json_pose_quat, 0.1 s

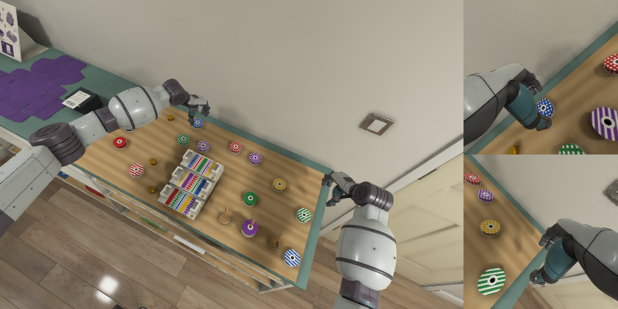R 852 -504 122, 0 0 -100, 95 32 0, 73, tips 22 11 154, 30 104 154, 5 105 155. L 979 198 86, 0 -1 -100, -97 23 0, 74, tips 22 -11 153, 30 -105 155, 6 -105 154. Base. Camera 280 -222 944, 55 16 -82, 42 -90 10
{"right": {"position": [0.852, -0.504, 0.122], "rotation": [0.001, -0.583, -0.813, 0.002], "gripper": 0.073, "thumb": [0.022, 0.011, 0.154], "index": [0.030, 0.104, 0.154], "middle": [0.005, 0.105, 0.155]}, "left": {"position": [0.979, 0.198, 0.086], "rotation": [0.003, 0.621, -0.784, 0.001], "gripper": 0.074, "thumb": [0.022, -0.011, 0.153], "index": [0.030, -0.105, 0.155], "middle": [0.006, -0.105, 0.154]}, "base": [0.000, 0.000, 0.000]}

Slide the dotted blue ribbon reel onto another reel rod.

{"right": {"position": [0.851, -0.504, 0.122], "rotation": [0.002, -0.583, -0.813, 0.001], "index": [0.030, 0.105, 0.154]}, "left": {"position": [0.991, 0.211, 0.065], "rotation": [-0.003, 0.625, -0.781, 0.001]}}
